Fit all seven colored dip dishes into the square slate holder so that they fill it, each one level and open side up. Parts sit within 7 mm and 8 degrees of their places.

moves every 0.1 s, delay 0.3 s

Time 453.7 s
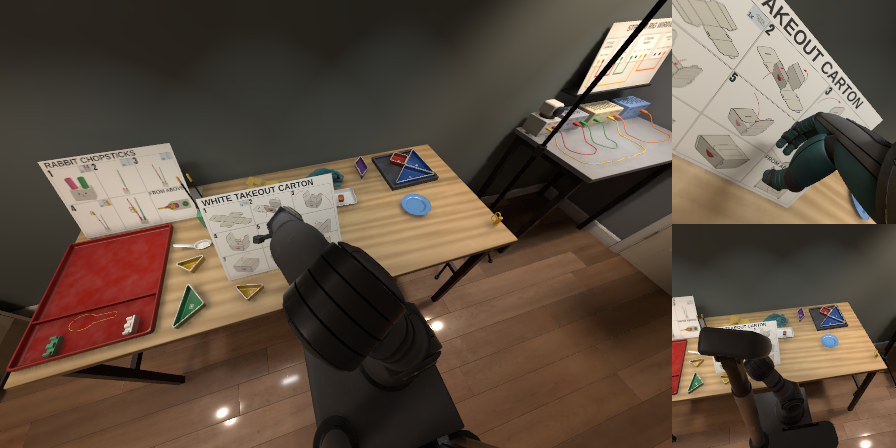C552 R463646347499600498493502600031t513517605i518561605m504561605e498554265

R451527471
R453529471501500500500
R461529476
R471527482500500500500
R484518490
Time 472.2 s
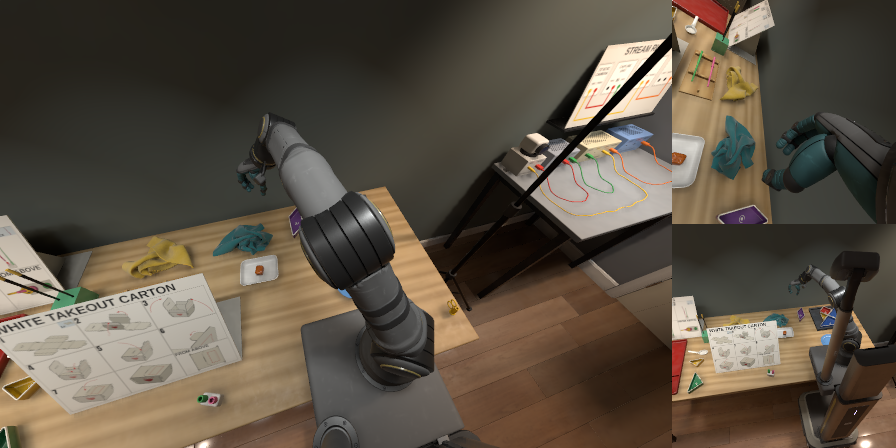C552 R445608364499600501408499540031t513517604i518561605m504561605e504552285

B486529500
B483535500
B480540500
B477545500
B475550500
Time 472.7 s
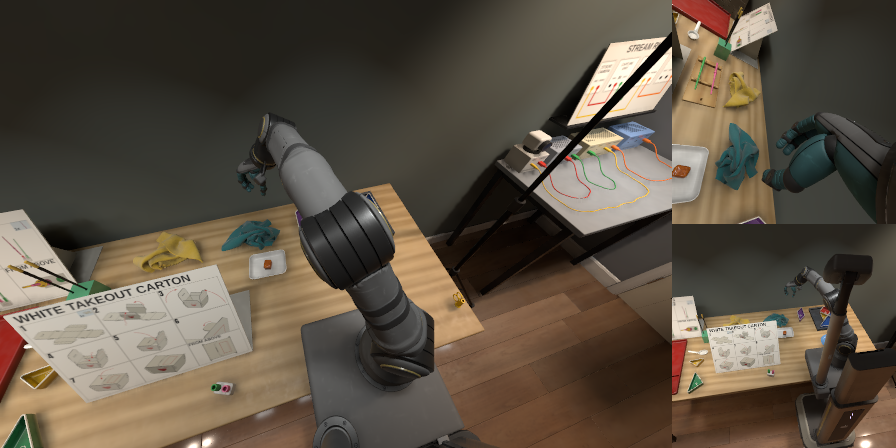C552 R445608364499600500408499540031t513517604i518561605m504561605e502552284

B474554500
B472558500
B470561499
B469563499
B468564500
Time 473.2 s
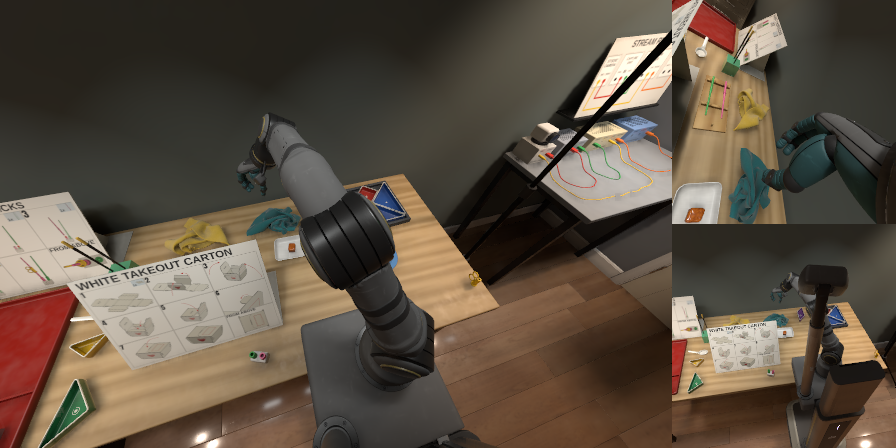C552 R445608364499600501408499540031t513517604i518561605m504561605e501552283

B468565500
B468565500
B468565500
B469564500
B470561500
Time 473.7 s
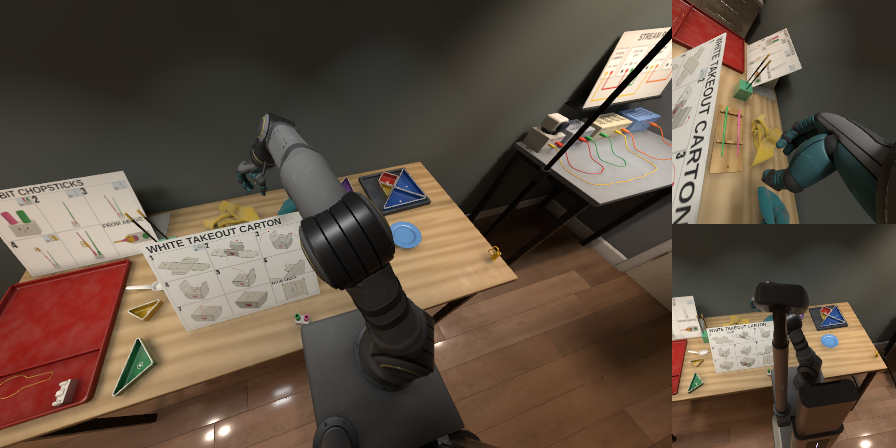C552 R445608364499600501408499540031t513517604i518561605m504561605e501552283

B471558500
B472556500
B474552500
B477547500
B480542500
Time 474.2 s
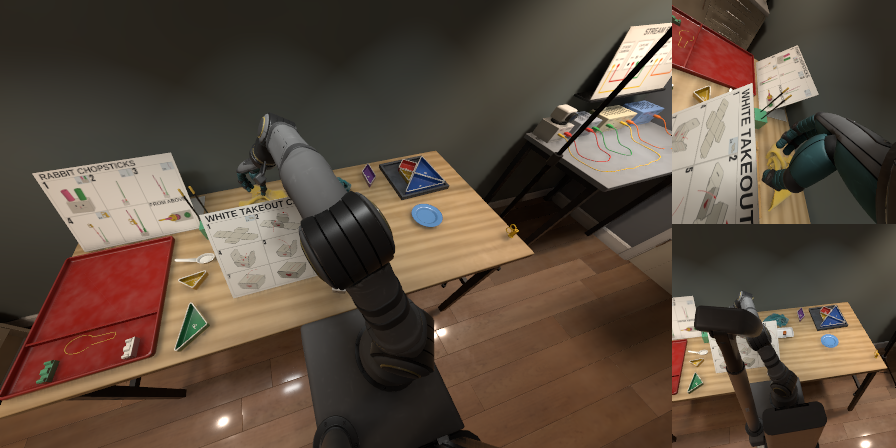C552 R445608364499600501408499540031t513517604i518561605m504561605e502552284

B482537500
B485531500
B488525500
B491518500
B494511500
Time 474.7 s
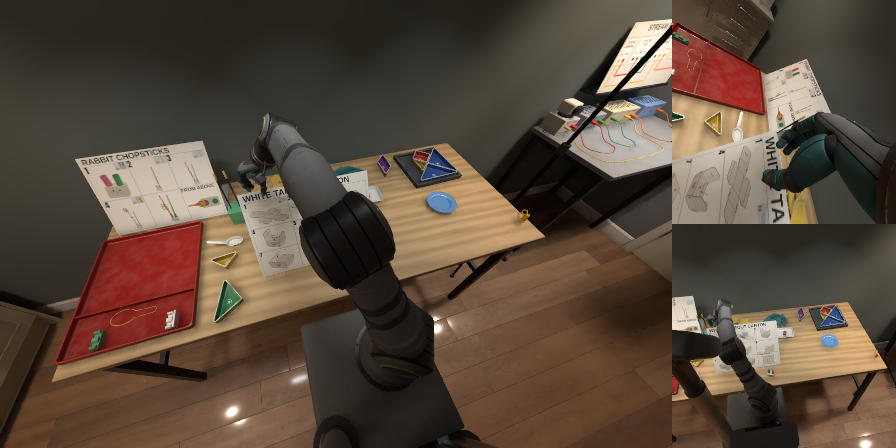C552 R445608364499600501408499540031t513517604i518561605m504561605e503552285

B497505500
hold
hold
hold
hold
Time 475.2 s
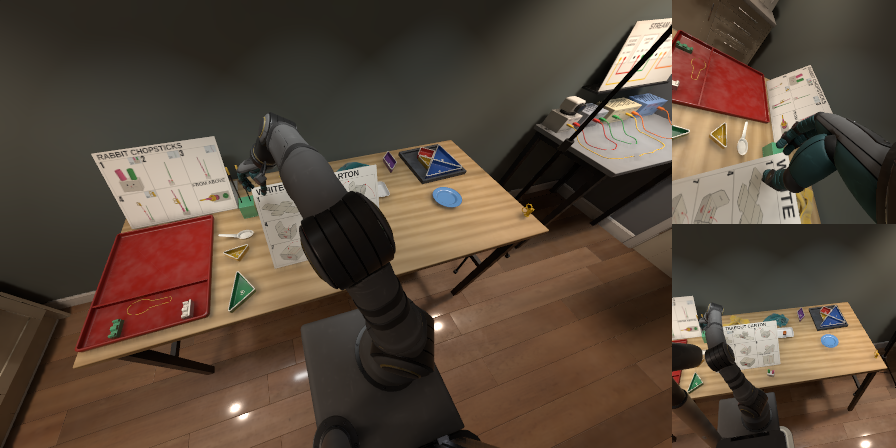C552 R445608364499600501408499540031t513517604i518561605m504561605e504552286

hold
hold
R493510499500504500500
R484522498500508500500
R474535496500513500500
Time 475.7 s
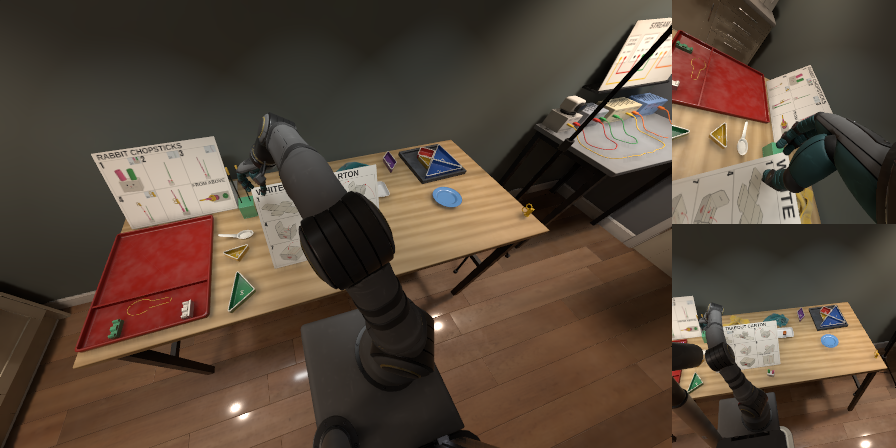C552 R445608364499600501408499540031t513517604i518561605m504561605e504552286

R469542496500516500500
R467547496500518500500
R466548497500519500500
R466548498500519500500e460531491
R467548499500519500500e459538490
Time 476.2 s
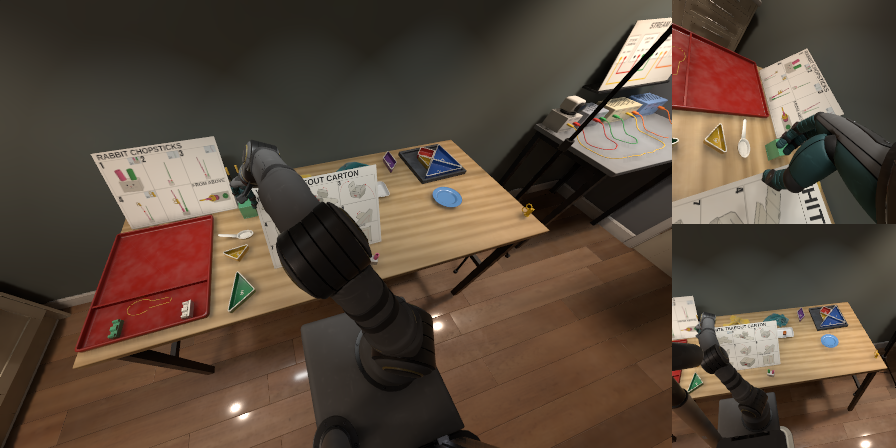C552 R433624362500600500419500558031t513517604i518561605m504561605e495557284

R467549500501519500500
R468549501501520501500
R468550502500520501500
R470549501500519501500
R476545501500515500500
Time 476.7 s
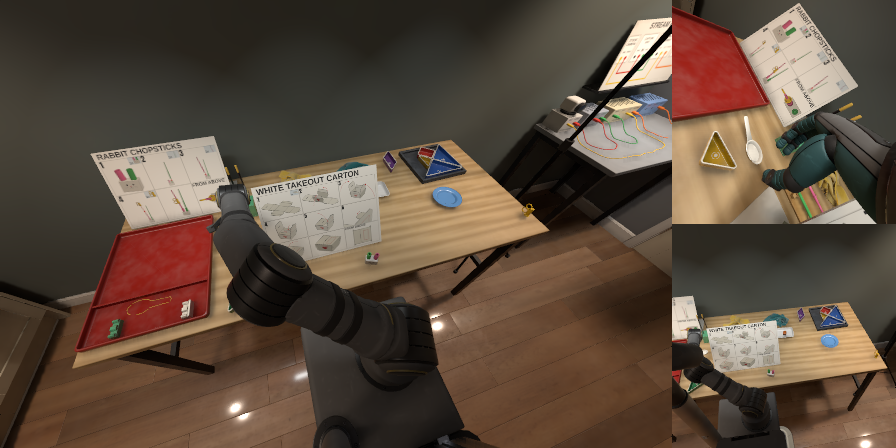C552 R418647362500600500441500581031t513517604i518561605m504561605e477575280

R484537500501510500500
R492522501500505501500
R498509501500502501500
hold
R501500500
